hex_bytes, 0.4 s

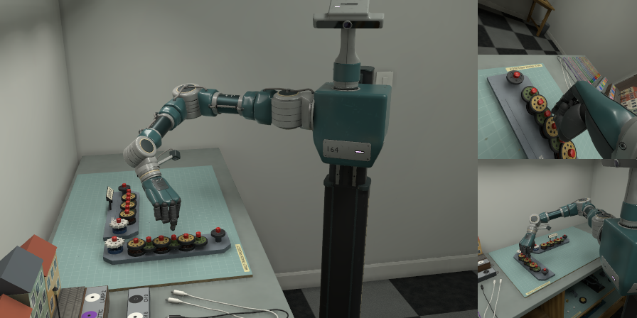R -190 610 1238, 5 100 -6, 64 -8 -77, 0, tips 21 44 80, 17 48 125, 6 43 74, -10 40 66, -22 39 59. Base. Camera 702, 0 32 95, 100 1 0

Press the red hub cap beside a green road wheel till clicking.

96D8CF8358017ED8FFFFF800800800800800800800800800800800800800800800800800800
